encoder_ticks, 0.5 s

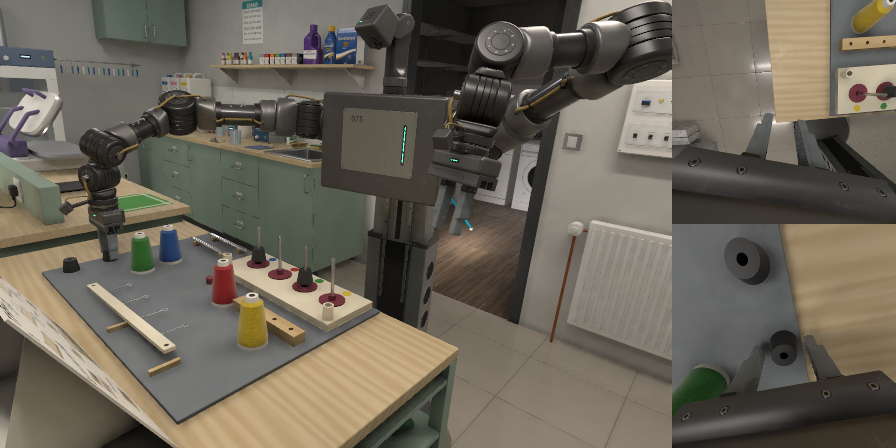R joints 96 49 -125 58 -66 19 -67, 560 -569 30, 0 0 -100, -20 -98 0, 54. L joints 136 48 -122 123 -68 18 -46, 472 310 266, 19 -10 -98, -48 -88 0, 30. Torso joints 778. Base. Camera 1160 506 476, -82 -49 -30, -53 85 4
3139,2609,631,2713,1300,2259,1288,54,3595,2599,664,3449,1269,2258,1528,30,778,0,0,2048

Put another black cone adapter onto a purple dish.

3140,2610,631,2714,1299,2258,1289,10,3595,2599,664,3449,1269,2258,1529,30,778,0,0,2048
